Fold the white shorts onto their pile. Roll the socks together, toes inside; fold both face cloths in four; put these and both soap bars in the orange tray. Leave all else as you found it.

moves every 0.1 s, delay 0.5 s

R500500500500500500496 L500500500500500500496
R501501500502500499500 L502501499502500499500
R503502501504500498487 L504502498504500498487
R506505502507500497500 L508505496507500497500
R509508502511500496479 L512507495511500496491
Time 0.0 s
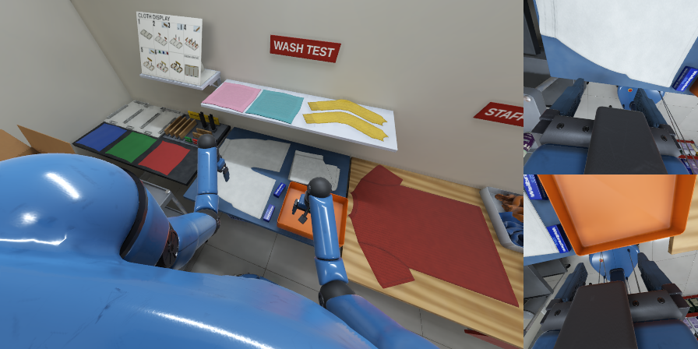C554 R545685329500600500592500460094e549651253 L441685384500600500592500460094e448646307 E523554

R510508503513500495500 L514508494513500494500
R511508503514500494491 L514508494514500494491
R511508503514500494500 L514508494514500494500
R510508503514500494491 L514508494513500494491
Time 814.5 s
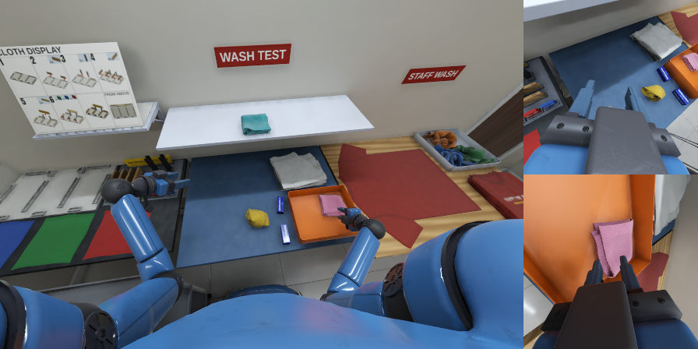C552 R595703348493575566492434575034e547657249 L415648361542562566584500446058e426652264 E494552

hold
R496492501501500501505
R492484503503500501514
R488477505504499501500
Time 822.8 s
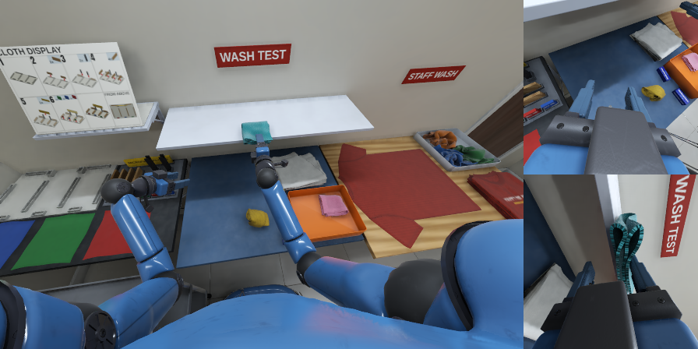C552 R494634401487513598499401513057e535652276 L415648361542562566584500446058e426652264 E494552

R501496499501500500490
R501496499501500500490
R500498499500500500492
R500499499500500500493
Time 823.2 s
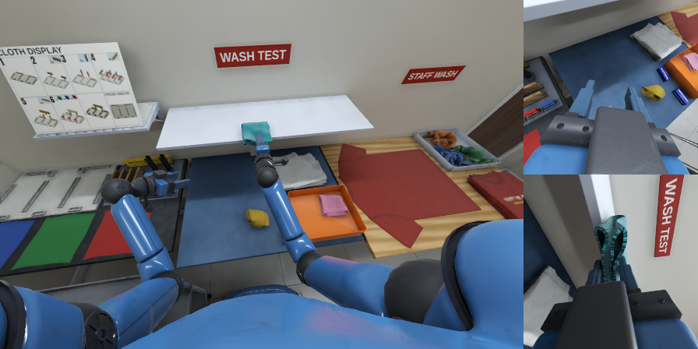C552 R494630402487509599499400509029e535652277 L415648361542562566584500446058e426652264 E494552

R500499500500500500494
R500500500500500500494
R500500499500500500494
hold
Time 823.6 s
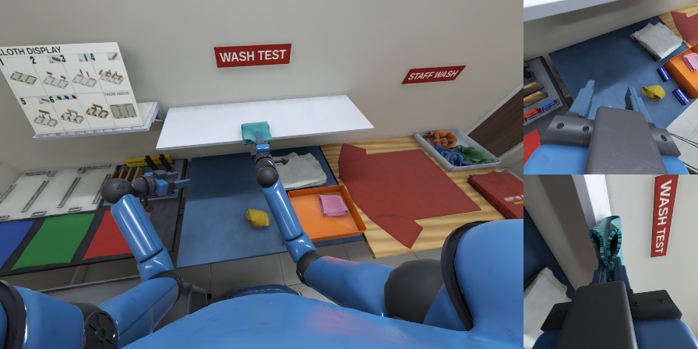C552 R494628401487507599499400507015e535652276 L415648361542562566584500446058e426652264 E494552

hold
hold
hold
hold
R501495498501500500500
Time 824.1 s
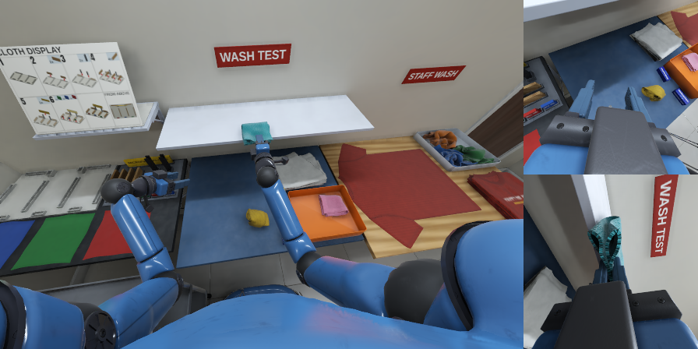C552 R494628401487508599499400508012e535652276 L415648361542562566584500446058e426652264 E494552

R501488495
R501482491
R503477488
R505476485
R507479482500501500500
R510488479499501500500
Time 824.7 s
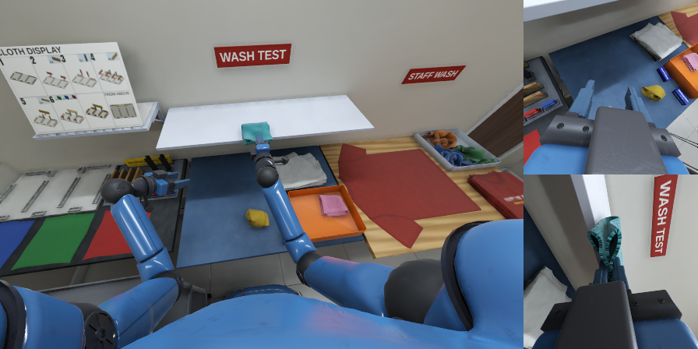C552 R494627401487507599499400507011e535652276 L415648361542562566584500446058e426652264 E494552

R514496478499500500500
R518501477499500500500
R521502476499500500500
R521502480499500500500
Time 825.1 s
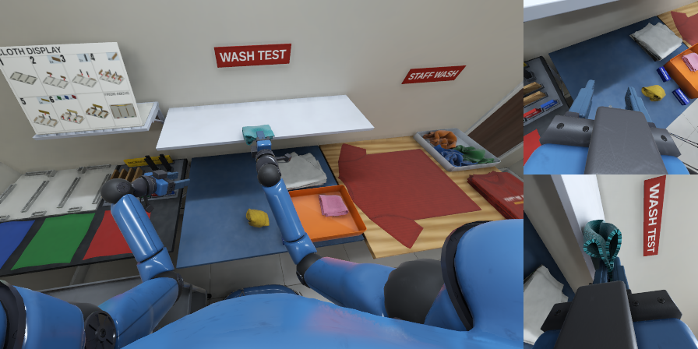C552 R495619396487508599499400508011e535652275 L415648361542562566584500446058e426652264 E494552

R520504485499500500500
R520508489498500500500
R520512492498500499500
R520517494498500499500
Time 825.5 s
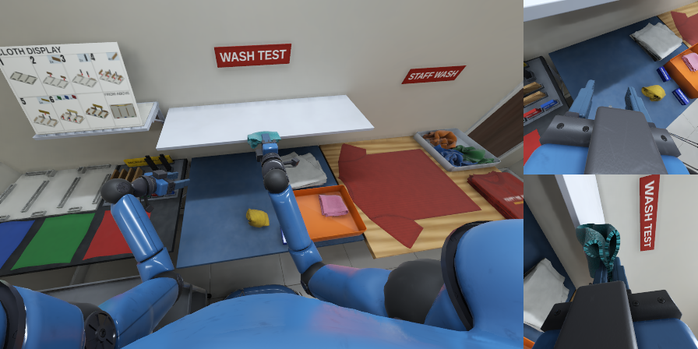C552 R501615386487510599499401510011e539654269 L415648361542562566584500446058e426652264 E494552

R520521495498501500500
R520524495498501500500
R520526496498500500500
R520527497498500500500
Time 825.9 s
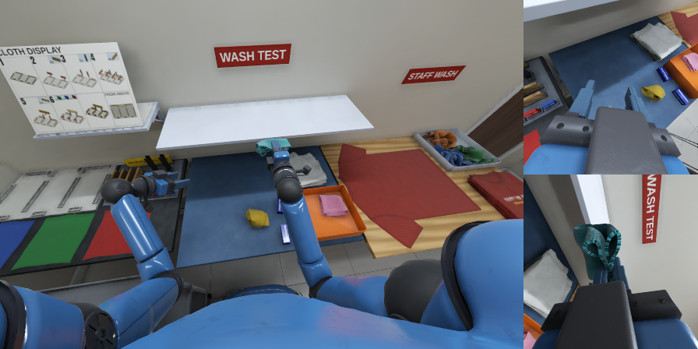C552 R510618378487513598499401513011e544656260 L415648361542562566584500446058e426652264 E494552

R520528497498500500500
R519527497497500499500
R518525497
R518524498498501500500
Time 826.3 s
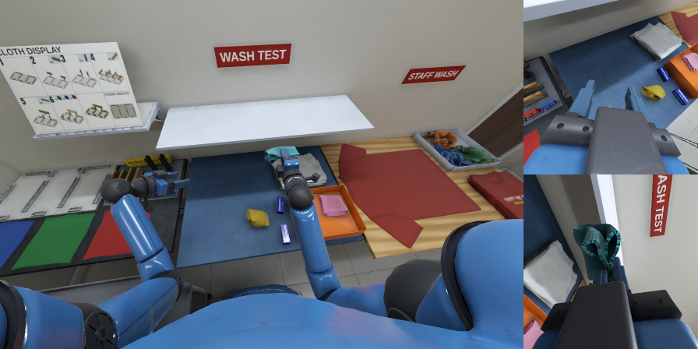C552 R519627376488516598498401516011e548657252 L415648361542562566584500446058e426652264 E494552

R519524498497501500500
R519524498497500500500
R518524498497500500500
R518524498497500499500
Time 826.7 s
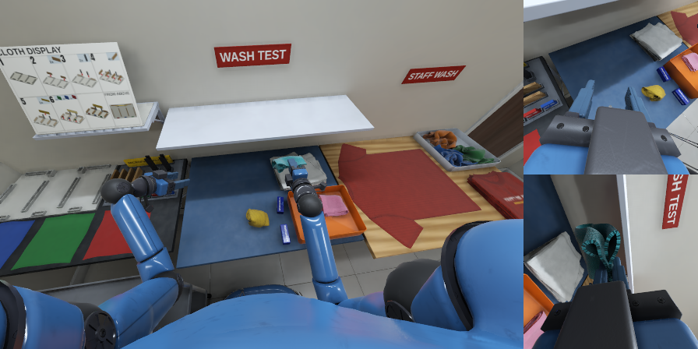C552 R528639374487519597497402519011e549656244 L415648361542562566584500446058e426652264 E494552

R518524498498500499500
R518525499497500500500
R517525499497500500500
R516525499497500499500
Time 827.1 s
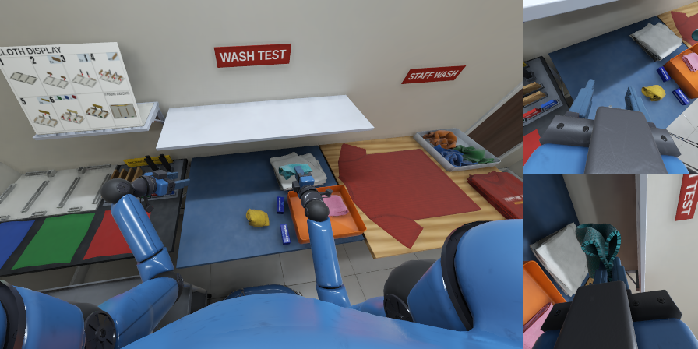C552 R536650373488522597497403522011e549656239 L415648361542562566584500446058e426652264 E494552

R515526499
R514526499497501500500
R513527499497501500500
R511527500497500499500
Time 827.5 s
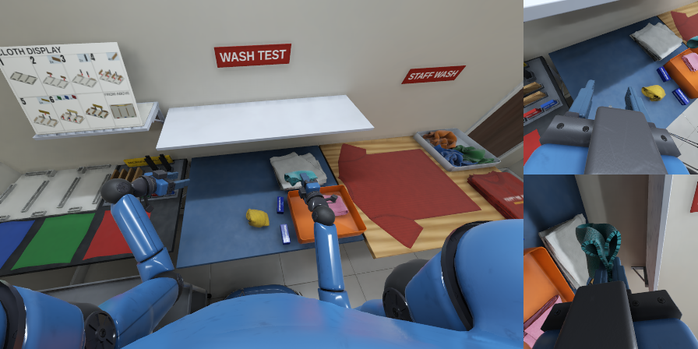C552 R544661373488526596497403526011e547656237 L415648361542562566584500446058e426652264 E494552

R509527500
R509528500497500500500
R508529500497500500500
R507527499497500500500
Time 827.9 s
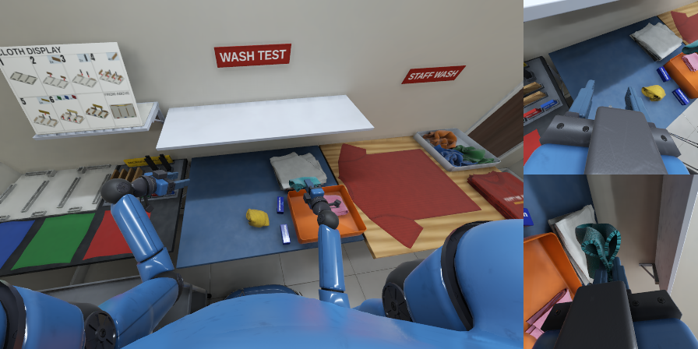C552 R551672372488529595497404529011e546656237 L415648361542562566584500446058e426652264 E494552

R506525499
R504520500498500499500
R502515500
R501508499
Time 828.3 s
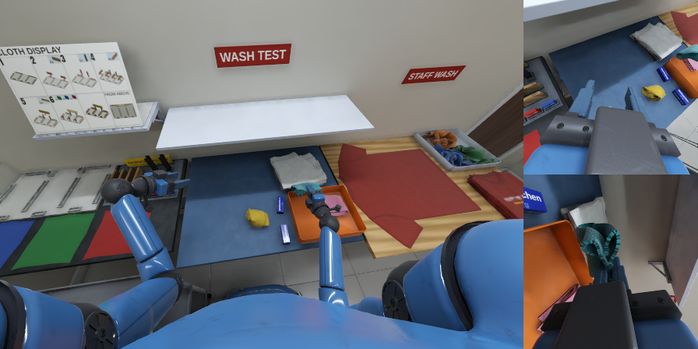C552 R555685372488532594496405532011e546656239 L415648361542562566584500446058e426652264 E494552

R501503499
R501500500499500500500
R500500500
R500500500499500500500
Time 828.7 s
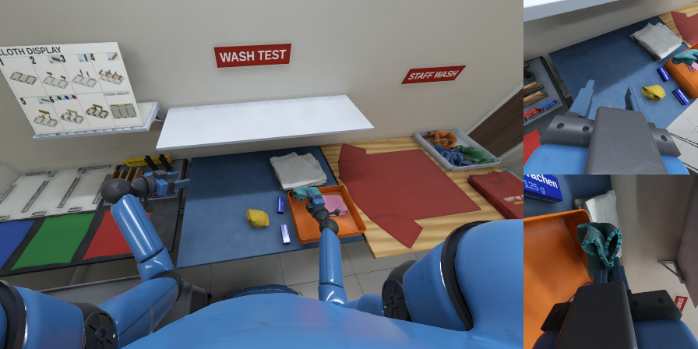C552 R557696372488534593495406534011e546656242 L415648361542562566584500446058e426652264 E494552

hold
hold
hold
hold
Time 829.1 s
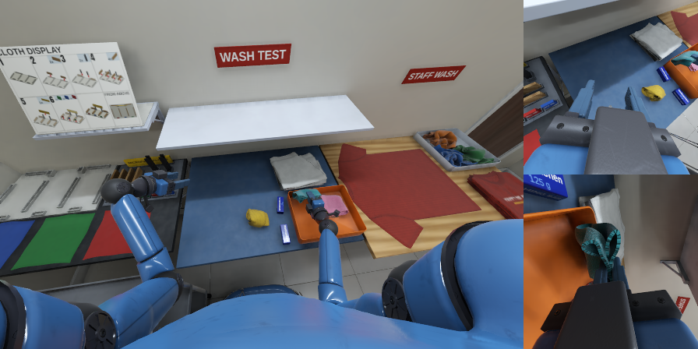C552 R558698372488535593495406535011e546656243 L415648361542562566584500446058e426652264 E494552

hold
R500502499
R500505498
R500507498
R500508498
R500509497499500500500
R501510496498500500500
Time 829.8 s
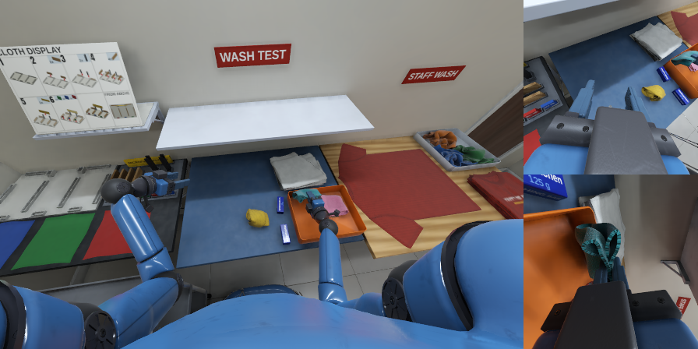C552 R558698372488535593495406535011e546656243 L415648361542562566584500446058e426652264 E494552

R501511495
R501510495498500500500
R501509493497500500500
R501508492496500499500
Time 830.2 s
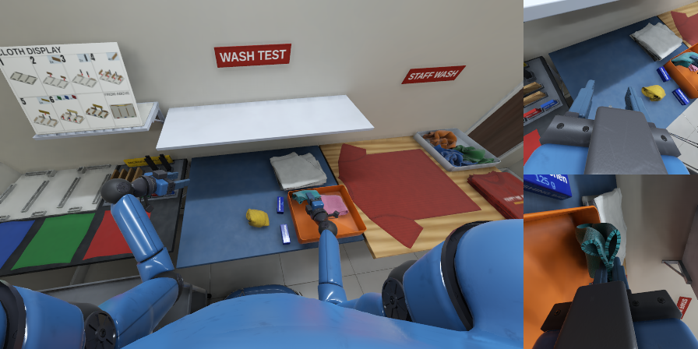C552 R558700372488535593495406535011e546656243 L415648361542562566584500446058e426652264 E494552

R501507491495500499500
R501507490495500499500
R501506490495500500500
R501506490494500500500
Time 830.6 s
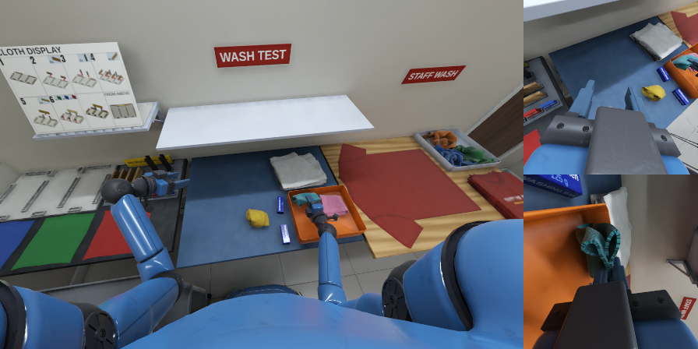C552 R558705370488537592496407537011e546656243 L415648361542562566584500446058e426652264 E494552

R501507490494500499500
R501506490494500499500
R501506491493500499500
R501505491493500499500
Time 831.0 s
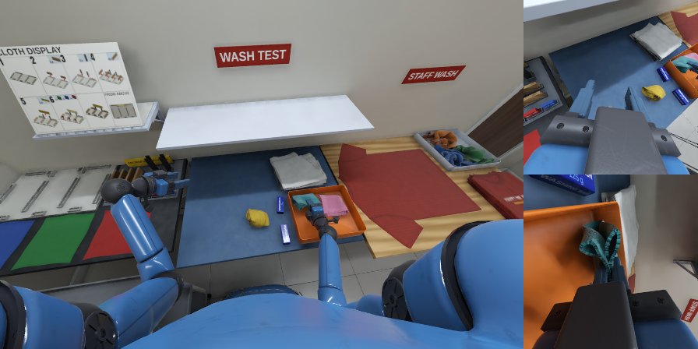C552 R558708366489543590494410542011e545656240 L415648361542562566584500446058e426652264 E494552

R501504493494500499500
R501503494496500500500
R501502497498500500500
R500501499
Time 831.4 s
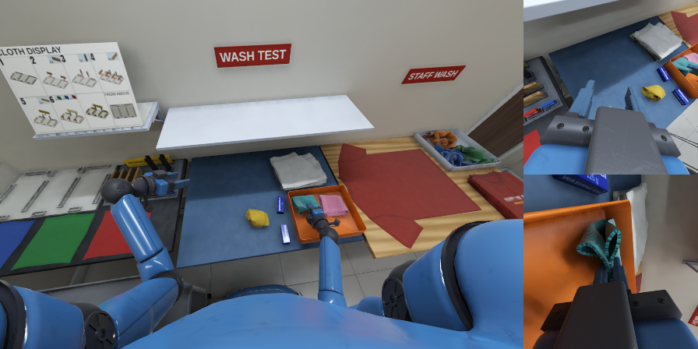C552 R559711361489550586494413550011e545656238 L415648361542562566584500446058e426652264 E494552

hold
hold
hold
R500503499495500499500
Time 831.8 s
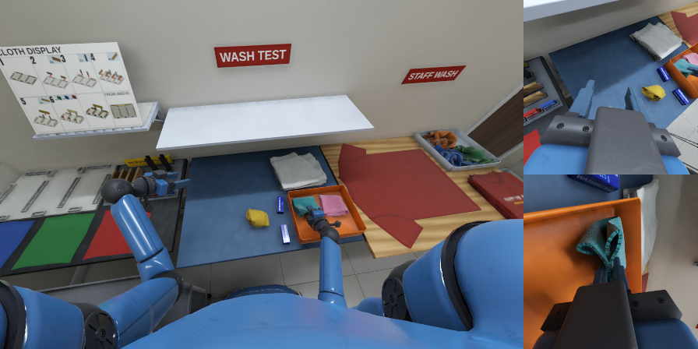C552 R559713358490557582493418556011e544656237 L415648361542562566584500446058e426652264 E494552

R500507499491499499500
R501508499491499499500
R501507498493500499511
R500504498495500499500
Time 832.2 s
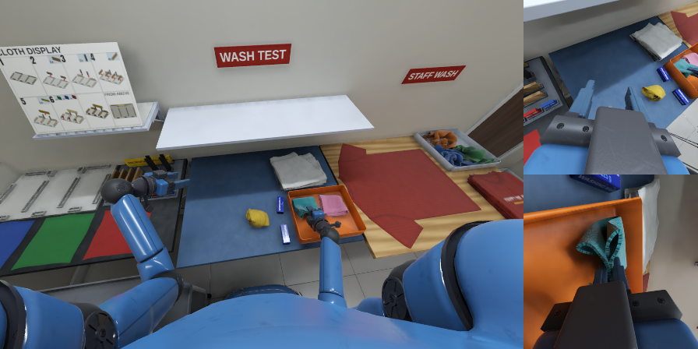C552 R559713358490557581493418557011e544656237 L415648361542562566584500446058e426652264 E494552

R500501499497500499523
R500499500
R500499500499500500500
hold
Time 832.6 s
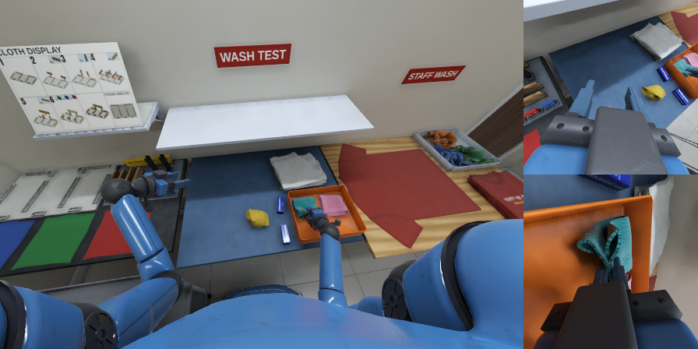C552 R559716358490565575491424565011e545656239 L415648361542562566584500446058e426652264 E494552

hold
R500499499499500500500
R500499497498500500500
R500500495496500500500
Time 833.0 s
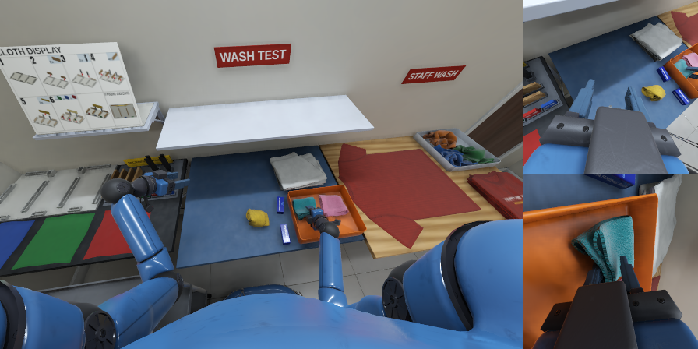C552 R559716357491568573491427567034e545656240 L415648361542562566584500446058e426652264 E494552

R501500493494500499500
R501499491493500499500
R501498488493500499500
R501496487494500499500
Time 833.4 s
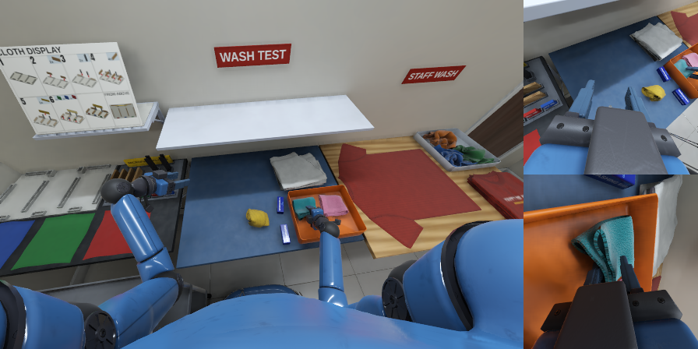C552 R559716357491569572491428568034e545656240 L415648361542562566584500446058e426652264 E494552

R501494487496500499500
R501490488498500500500
R501486489
R501481491502500500500
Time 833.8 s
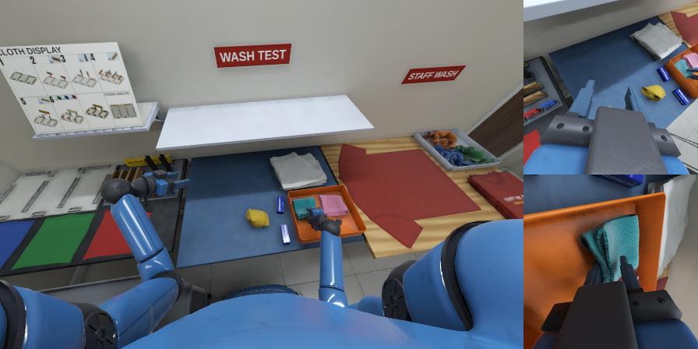C552 R559716354491575566490433574034e545656239 L415648361542562566584500446058e426652264 E494552

R501477493504500500500
R501473495506500501500
R501471497507500501500
R500481499505500501500
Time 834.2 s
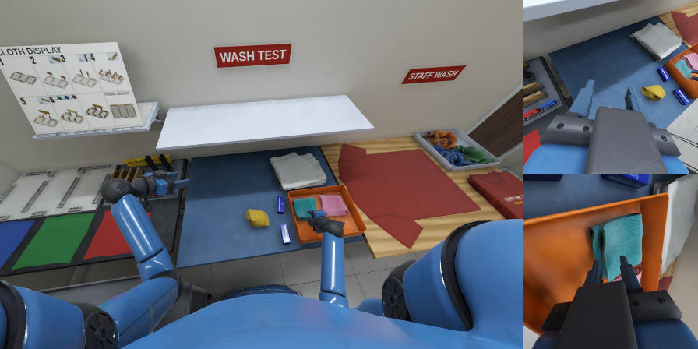C552 R560712348492579561490438578034e544655236 L415648361542562566584500446058e426652264 E494552

hold
hold
hold
hold
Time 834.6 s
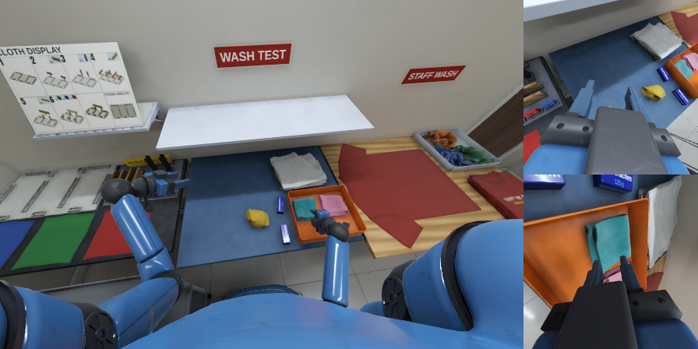C552 R560701345491574566490433574034e542654230 L415648361542562566584500446058e426652264 E494552

R497494500498500499507
R493488500495501499522
R488484500493502499500
R483482500491502499535
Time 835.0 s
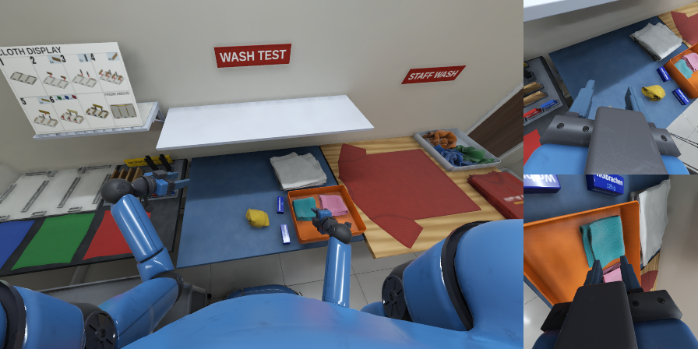C552 R560698345491572569491431572034e541654228 L415648361542562566584500446058e426652264 E494552

R479486501489502499500
R476492501488503499530
R473496500487504499500
R471498500487505500510
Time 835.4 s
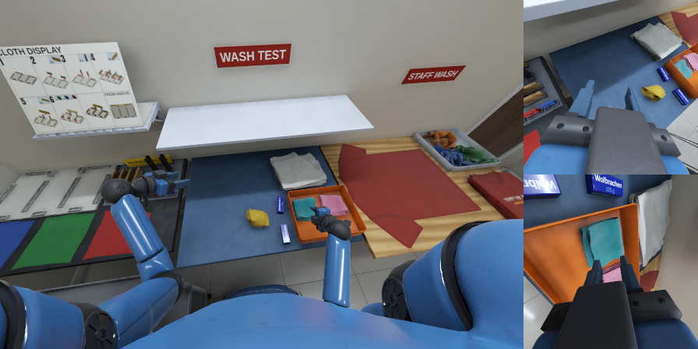C552 R558695345492576565491435575034e542654229 L415648361542562566584500446058e426652264 E494552

R469500500488505500500
R468501500488504500507
R468501500488504500500
R468501500488504500500
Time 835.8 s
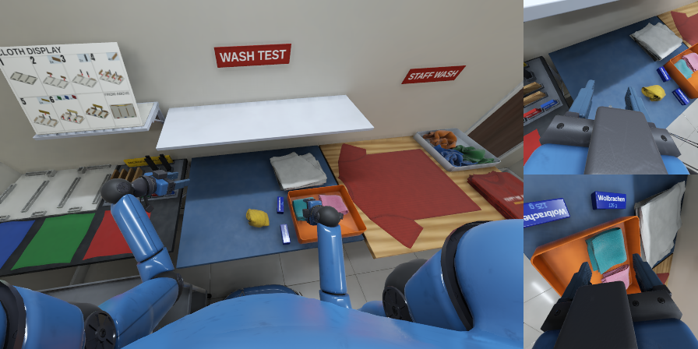C552 R548690345497586552494448585078e547655235 L415648361542562566584500446058e426652264 E494552

R469503500488504501500
R471507500489504501500
R473510500491503501500
R475511500492503501500
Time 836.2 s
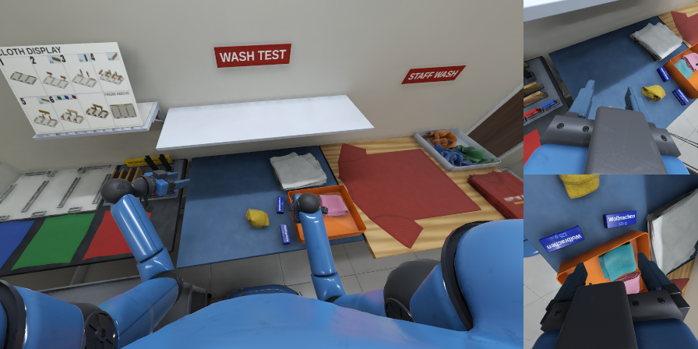C552 R534690345500594535500465594094e549657248 L415648361542562566584500446058e426652264 E494552

R480509501493502501500
R486507500495501501500
R493504500
hold
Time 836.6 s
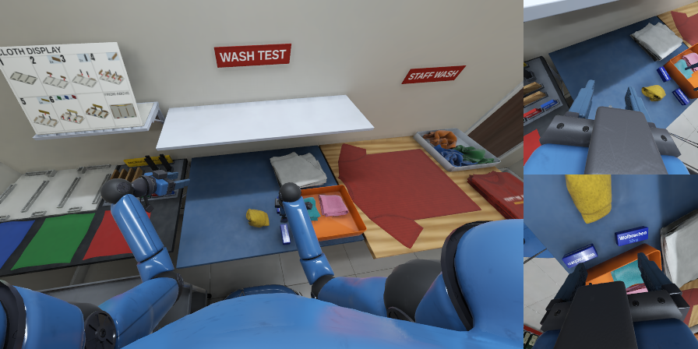C552 R521692345502598518507482598094e545656261 L415648361542562566584500446058e426652264 E494552

R500499500500500500500
hold
hold
R496500501
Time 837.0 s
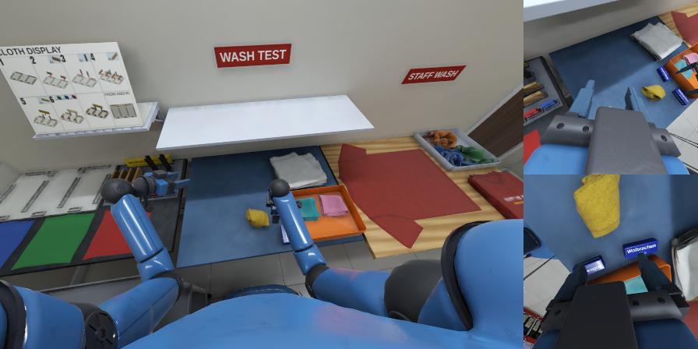C552 R513696345501600509510491599094e541655268 L415648361542562566584500446058e426652264 E494552

R491501501499500500500
R486503501498499500500
R483505501498499500500
R482506502498499500500
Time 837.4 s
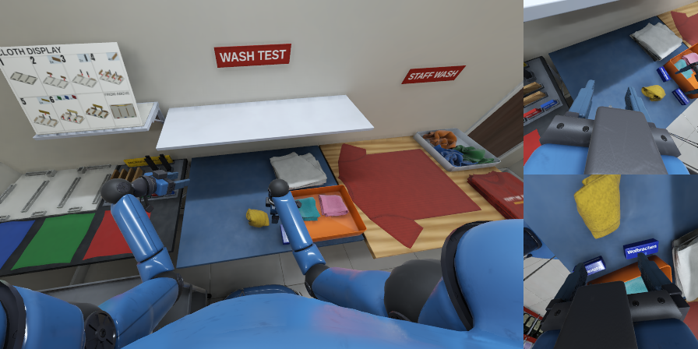C552 R513696346501600509510491599094e541655268 L415648361542562566584500446058e426652264 E494552

R483507502498499501500
R484509501498499501500
R486510501498499500500
R489511501498499500500
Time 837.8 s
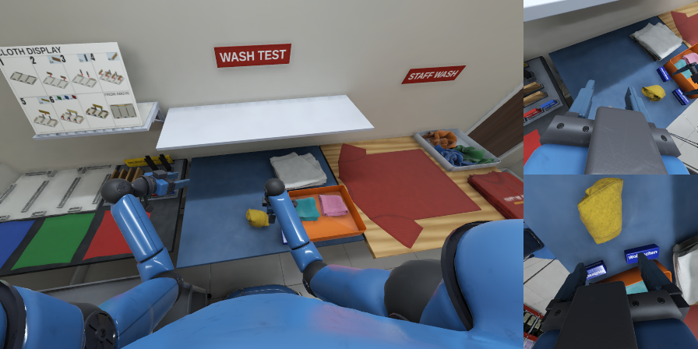C552 R508697346501600507509493599094e539654270 L415648361542562566584500446058e426652264 E494552

R490512500498499501500
R492515500498500501500
R494517501
R496518501499500500500
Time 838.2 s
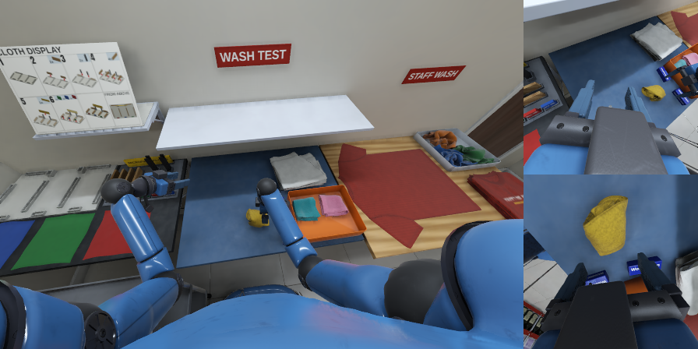C552 R501701347501600504507496600094e536653274 L415648361542562566584500446058e426652264 E494552

R498518500
R499518499
R500518499
R501517500
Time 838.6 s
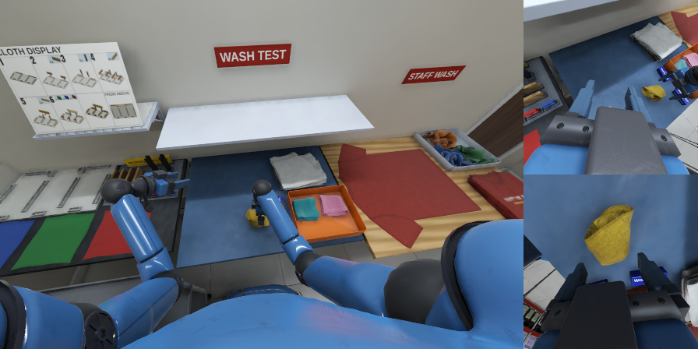C552 R496707347500600500507500600094e534652276 L415648361542562566584500446058e426652264 E494552

R501515500
R500512500
R500509500
hold
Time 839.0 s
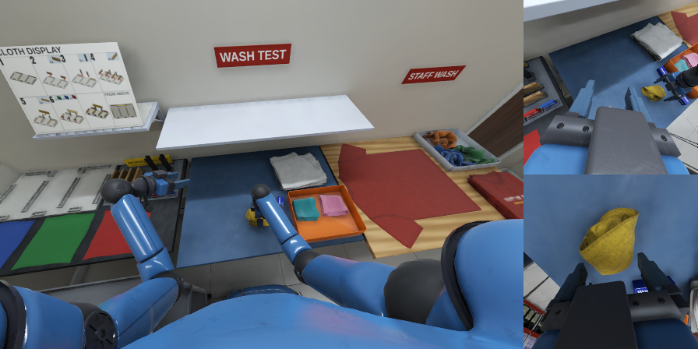C552 R496716347500600500507500600094e533651277 L415648361542562566584500446058e426652264 E494552

R500501499
R500500499500500500489
hold
hold
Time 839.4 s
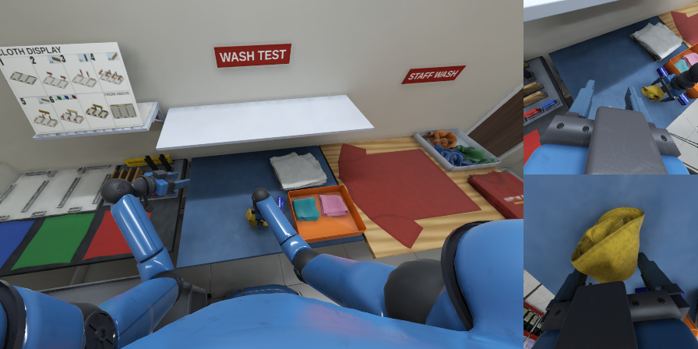C552 R496722347500600500507500600094e533651278 L415648361542562566584500446058e426652264 E494552

hold
hold
hold
hold
hold
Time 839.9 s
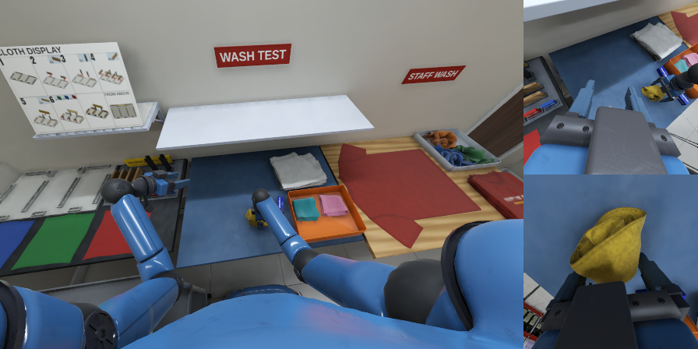C552 R496723347500600500507500600094e533651278 L415648361542562566584500446058e426652264 E494552

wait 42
R500500500500500500490
R500500500500500500490
R500499500500500500490
hold
R500500500500500500497
hold
hold
hold
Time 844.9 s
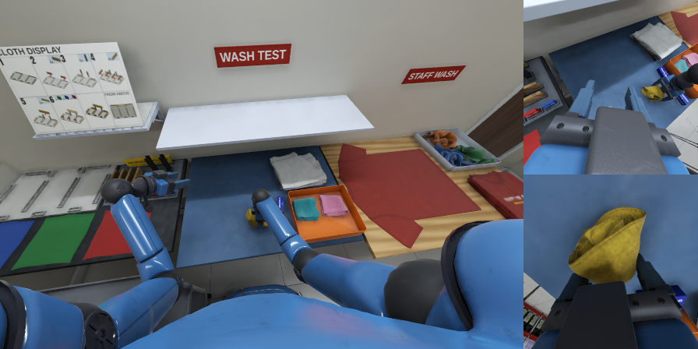C552 R496723347500600500507500600083e533651278 L415648361542562566584500446058e426652264 E494552

R500499500500500500490
hold
R500500500500500500497
hold
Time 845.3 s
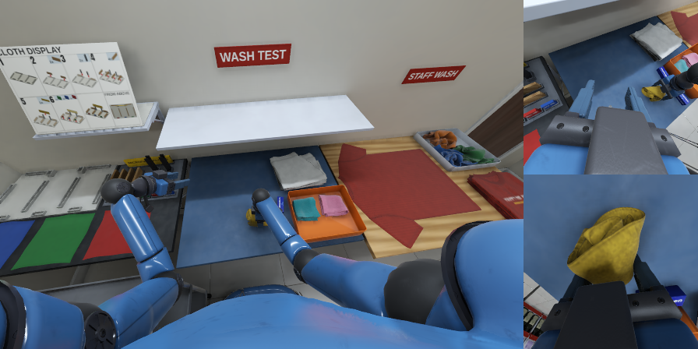C552 R496723347500600500507500600071e533651278 L415648361542562566584500446058e426652264 E494552

hold
R500500500500500500490
R500500500500500500490
hold
